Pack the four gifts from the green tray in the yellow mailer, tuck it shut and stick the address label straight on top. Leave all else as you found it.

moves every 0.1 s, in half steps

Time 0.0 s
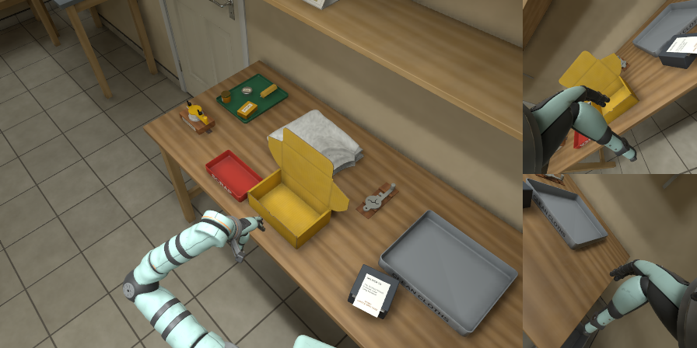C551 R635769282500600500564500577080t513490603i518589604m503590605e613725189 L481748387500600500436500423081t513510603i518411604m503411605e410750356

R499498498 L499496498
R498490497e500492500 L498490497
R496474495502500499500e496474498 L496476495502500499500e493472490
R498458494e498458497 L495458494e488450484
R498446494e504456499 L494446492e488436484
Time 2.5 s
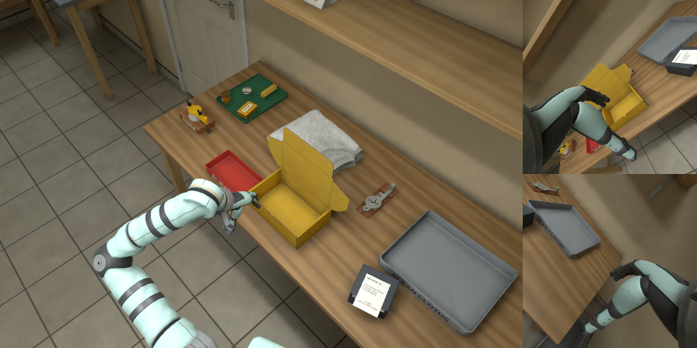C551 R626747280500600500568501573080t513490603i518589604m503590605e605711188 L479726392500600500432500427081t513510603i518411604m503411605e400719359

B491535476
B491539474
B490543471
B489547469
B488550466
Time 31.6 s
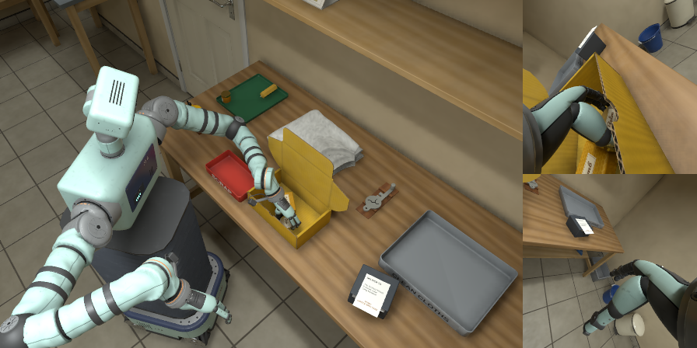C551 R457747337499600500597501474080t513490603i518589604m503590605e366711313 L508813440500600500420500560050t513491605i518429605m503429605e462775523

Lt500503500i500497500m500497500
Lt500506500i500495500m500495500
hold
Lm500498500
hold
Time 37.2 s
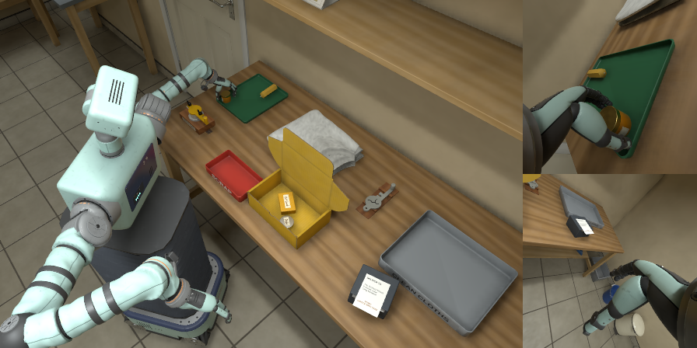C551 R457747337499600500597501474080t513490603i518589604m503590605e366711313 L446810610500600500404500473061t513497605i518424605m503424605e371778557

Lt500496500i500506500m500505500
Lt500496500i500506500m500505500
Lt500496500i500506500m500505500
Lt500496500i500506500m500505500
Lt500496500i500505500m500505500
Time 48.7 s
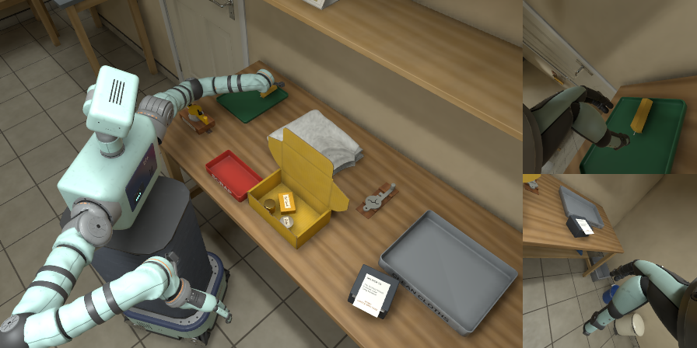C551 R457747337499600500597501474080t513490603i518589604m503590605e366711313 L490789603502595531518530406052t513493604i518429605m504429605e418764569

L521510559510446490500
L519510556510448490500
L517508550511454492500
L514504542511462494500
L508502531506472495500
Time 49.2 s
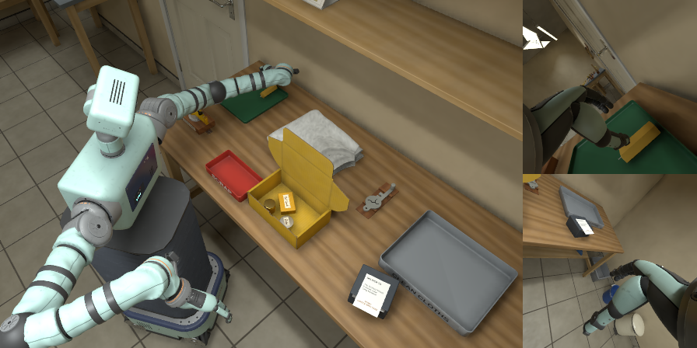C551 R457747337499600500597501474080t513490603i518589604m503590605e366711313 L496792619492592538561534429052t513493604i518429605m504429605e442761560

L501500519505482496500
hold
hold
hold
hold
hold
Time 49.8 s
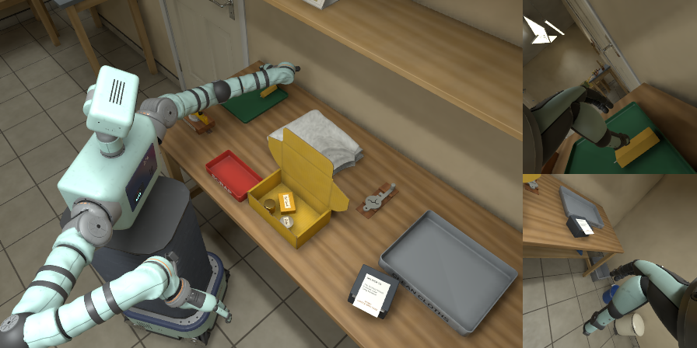C551 R457747337499600500597501474080t513490603i518589604m503590605e366711313 L496792621492592539566534433052t513493604i518429605m504429605e447758557

L496518501
L495538504
L495548504
L496548501
L496542498
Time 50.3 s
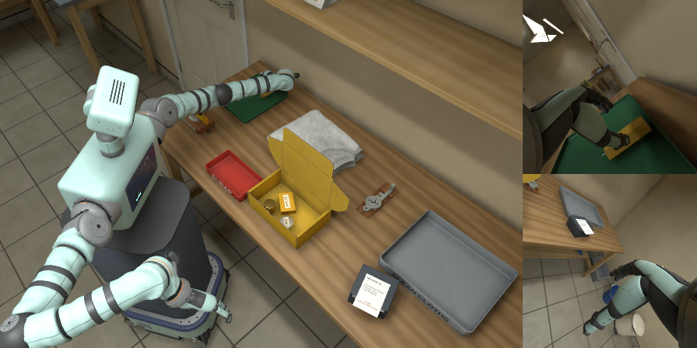C551 R457747337499600500597501474080t513490603i518589604m503590605e366711313 L495803621491592539565535433052t513493604i518429605m504429605e448761555

L497534500
L497528500
L499524498
L497512500
hold
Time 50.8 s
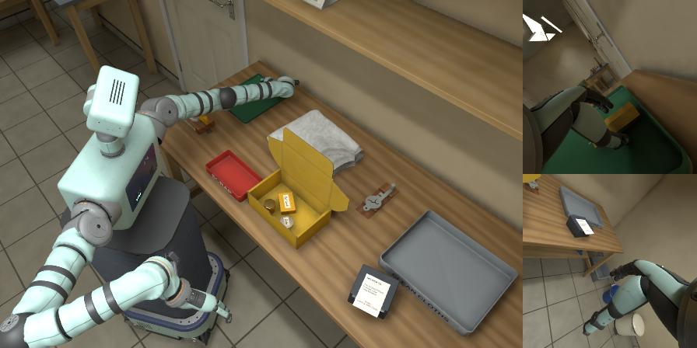C551 R457747337499600500597501474080t513490603i518589604m503590605e366711313 L496811621491592539565534433051t513493604i518429605m504429605e452761551

hold
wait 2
Lt500497500i500503500m500503500
Lt500495500i500505500m500505500
Lt500495500i500505500
Lt500495500i500505500m500505500
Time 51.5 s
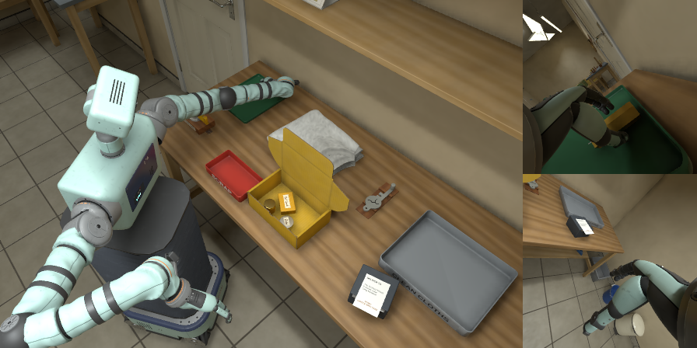C551 R457747337499600500597501474080t513490603i518589604m503590605e366711313 L496811621491592539565534433044t513489604i517433605m504433605e452761551

Lt500496500i500505500m500505500
Lt500496500i500505500m500505500
Lt500496500i500505500m500505500
Lt499496500i500505500m500505500
Lt499496500i500505500m500505500
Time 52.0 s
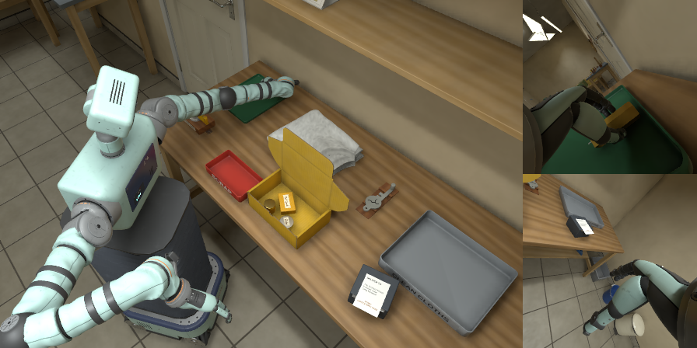C551 R457747337499600500597501474080t513490603i518589604m503590605e366711313 L496811621491592539565534433030t513484605i517441605m504440605e452761551

Lt500496500i500505500m500505500
Lt500495500i500505500m500505500
Lt500498500i500501500m499500500
Lt501494499i500503499m500501499
Lt501490497i500505498m500502498
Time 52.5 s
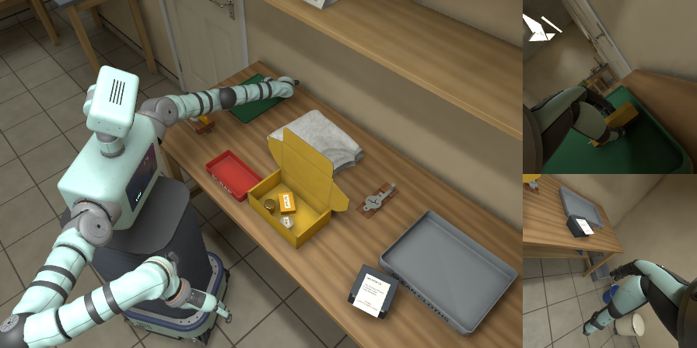C551 R457747337499600500597501474080t513490603i518589604m503590605e366711313 L495811621491592539565534433025t513481605i518444605m504443605e452761551

L496492498t501489497i500507498m500504498
L496468498t501489498i500508498m500505499
L499442498
L498426497500502500500e474486529
L497424492500504500500
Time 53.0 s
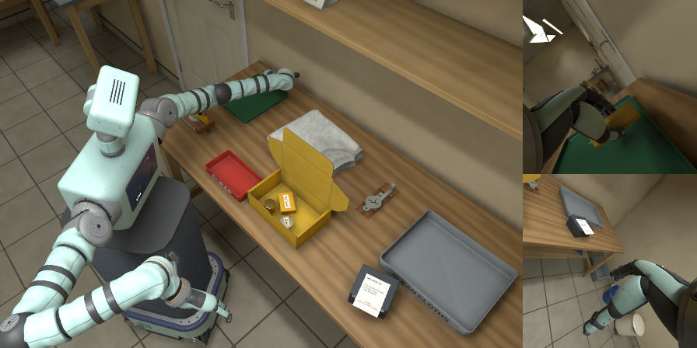C551 R457747337499600500597501474080t513490603i518589604m503590605e366711313 L496799621492592539565534432024t513481605i518445605m504444605e447760556

L499432481500516500500
L499440468500528500500
L498450454500540500500
L498460444500550500500e423504537
L498464440500554503500
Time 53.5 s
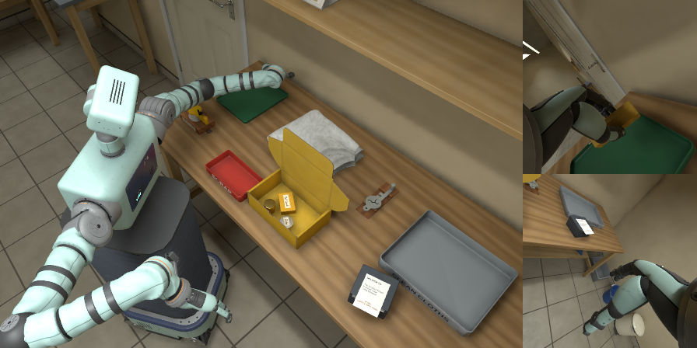C551 R457747337499600500597501474080t513490603i518589604m503590605e366711313 L496786611505592540542535416024t513481605i518445605m504444605e430762566

L499462438500556503500
L501464437498556501500
L502464439498556501500
L502464439498556501500e446460525
L502464439500556500500
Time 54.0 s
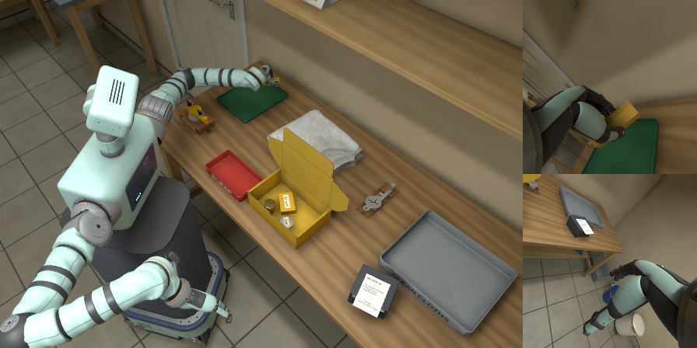C551 R457747337499600500597501474080t513490603i518589604m503590605e366711313 L497775593525592532488535407024t513481605i518445605m504444605e413754574

L502464442499556498500t500488497
L502462442498556501500
L503464440498556501500
L504464442499556498500
L503464443499556498500
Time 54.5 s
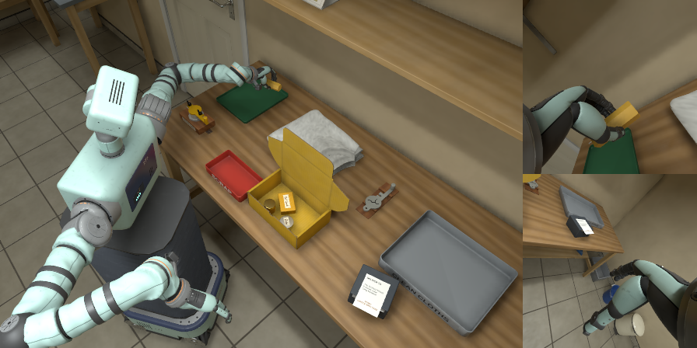C551 R457747337499600500597501474080t513490603i518589604m503590605e366711313 L499766576537592515442535426024t512481604i518445605m504444605e401750576

L502464442500556500500
L499468438500558500500
L494472435497558500500
L489480431497556500500
L486486433497552500500
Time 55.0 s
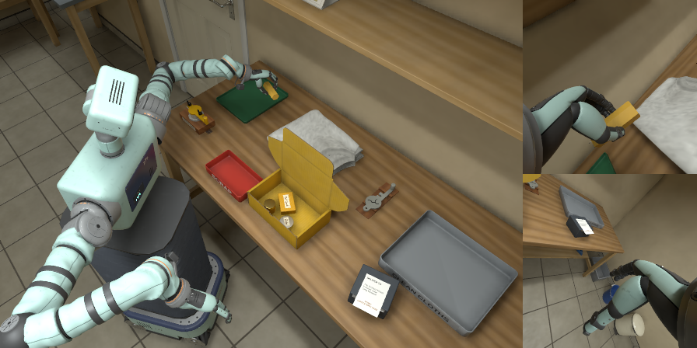C551 R457747337499600500597501474080t513490603i518589604m503590605e366711313 L497759557539592494413534466024t512481604i518445605m504444605e394750576

L490490460499532498500
L498494487499512498500
hold
hold
hold
hold
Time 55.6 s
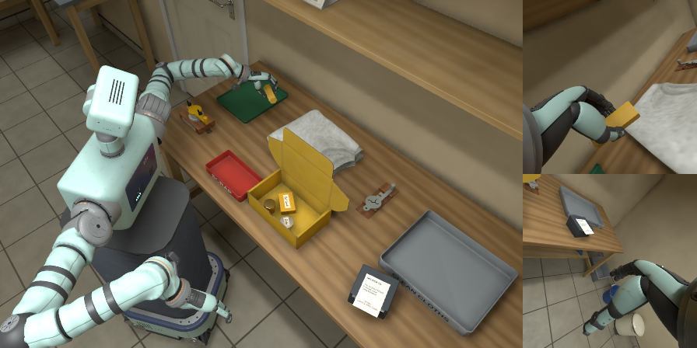C551 R457747337499600500597501474080t513490603i518589604m503590605e366711313 L497759553538592490410535474024t512481604i518445605m504444605e392750576

L486498463498524501500
L474500427498548501500
L468502417498554501500
L466504413498556501500
L464506410498558501500
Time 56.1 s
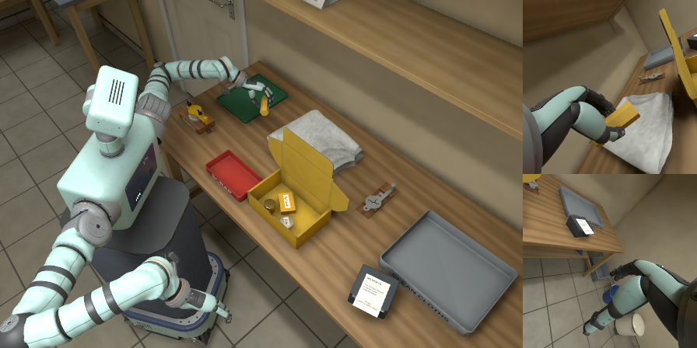C551 R457747337499600500597501474080t513490603i518589604m503590605e366711313 L491760538532592478406533505024t512481604i518445605m504444605e391749576

L464508410497556502500
L466508411496556501500
L466508411496558501500
L465508409498558501500
L466508406498556501500
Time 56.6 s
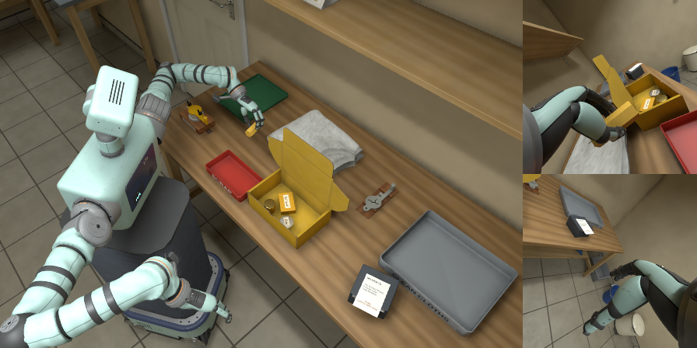C551 R457747337499600500597501474080t513490603i518589604m503590605e366711313 L481763510512592463424533556024t512481604i518445605m504444605e398750576

L467508398497556502500
L469508391497556502500
L477508381497550500500e608482485
L485508375497542500500e623482471
L491508373499534498500e630494457
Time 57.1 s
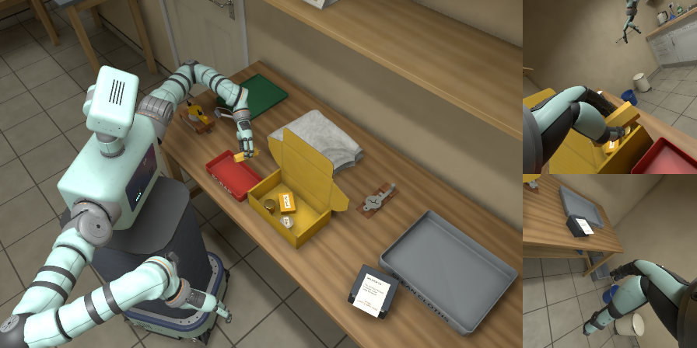C551 R457747337499600500597501474080t513490603i518589604m503590605e366711313 L473767479492591460458533585024t512481604i518445605m504444606e424746573

L498508372499526498500e629522439
L502508372499520498500e625548417
L504506370499518498500e617556399
L507506368499516498500e605552386
L508508370499514496500e590546379
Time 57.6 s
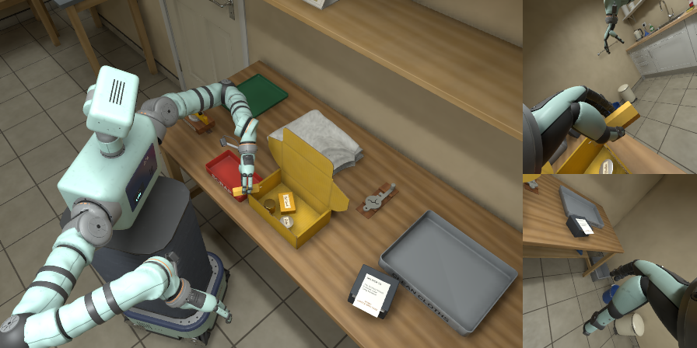C551 R457747337499600500597501474080t513490603i518589604m503590605e366711313 L474770447485591462475534591024t512481604i518445605m504444606e456756549

L507508371499514496500e575536375
L507508371499512496500e561528371
L507506375499512496500
L506506384499512498500
L504504408499510498500
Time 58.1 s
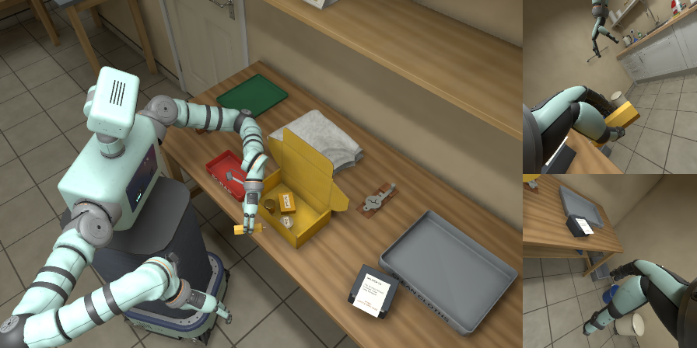C551 R457747337499600500597501474080t513490603i518589604m503590605e366711313 L476773409482592465489534594024t512481604i518445605m504444606e472762515

L504502438498506497500
L500500470
L500498493499500498500
Lt502489498i499507498m500505498
hold
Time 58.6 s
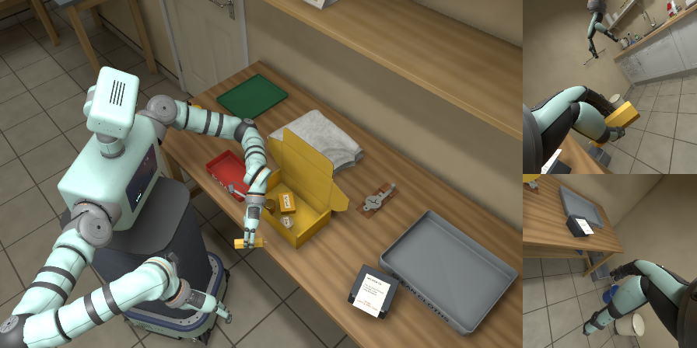C551 R457747337500600500597501474080t513490603i518589604m503590605e366711313 L477774400482592465493534594024t512481604i518445605m503444605e473762506

hold
hold
hold
L499496506
hold
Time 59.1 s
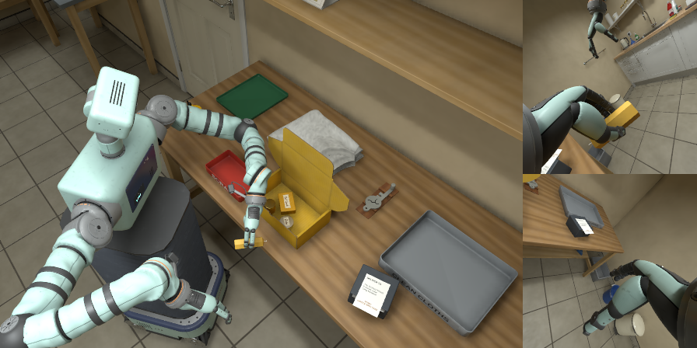C551 R457747336499600500597501474080t513490603i518589604m503590605e366711313 L477774400482592465493534594024t513481605i517445605m503444605e473762507

hold
Lt500488497m501504498
hold
B501499502
B503495509
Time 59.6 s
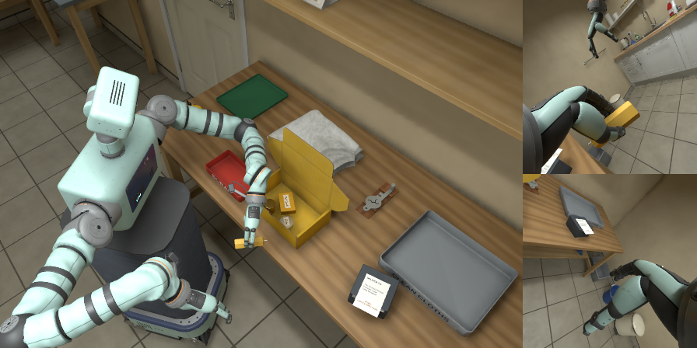C551 R457747337500600500597501474080t513490603i518589604m503590605e366711313 L477774400482592465493534594024t513481604i517445605m504444605e473762507

B505489518
B509483528
B512478537
B515474546
B518470553
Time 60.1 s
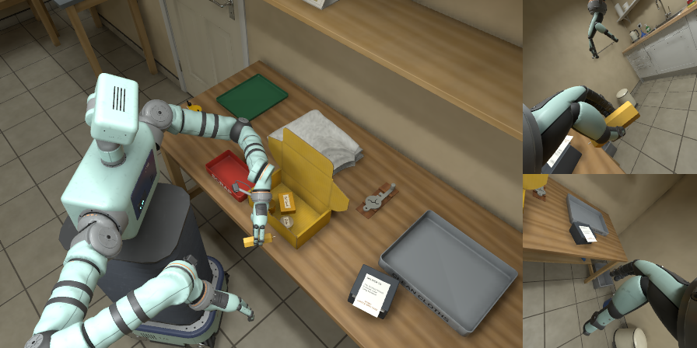C551 R473747337499600500599501486080t513490603i518589604m503590605e386711303 L485774403486592463481534592024t513481604i517445605m504444605e468762507

Lt499489498 B520466560
B522463566
B524460571
B525458575
B526456577
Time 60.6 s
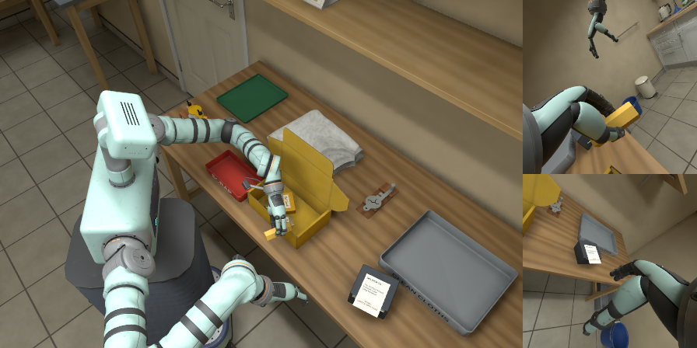C551 R506747343499600500599501512080t513490603i518589604m503590605e431711288 L501774410496592461458534584024t512481605i517445605m504444605e458762507

L498498501 B527456578
B527456579
B527456578
Lt502488498 B526457576
B525459572
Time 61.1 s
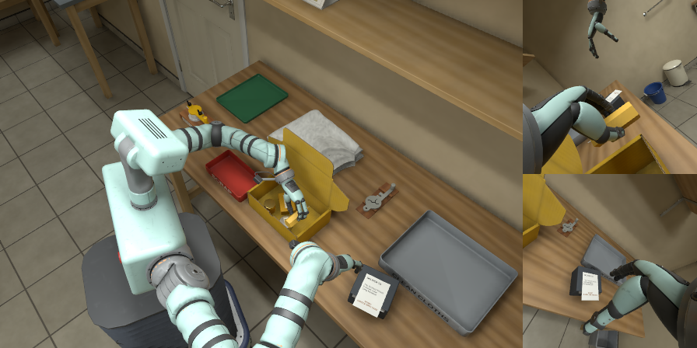C551 R538747359499600500592501538080t513490603i518589604m503590605e486711286 L515774422507592461437534570024t512481605i517445605m504444605e446763504

B523462567
B520466561
B518469555
B516473548
B513477539
